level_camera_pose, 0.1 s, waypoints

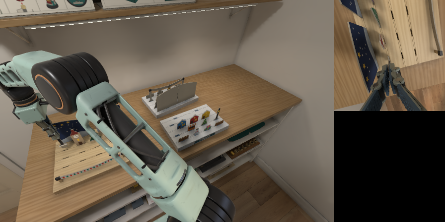R -472 503 395, 0 100 0, 44 0 -90, 2. Base. Head -27 43. Camera 636, 0 68 73, 100 0 0
R382626349500600500544500410002 B500500500 E500500

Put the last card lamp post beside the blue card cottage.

R414618354500600500544500410000 E501500
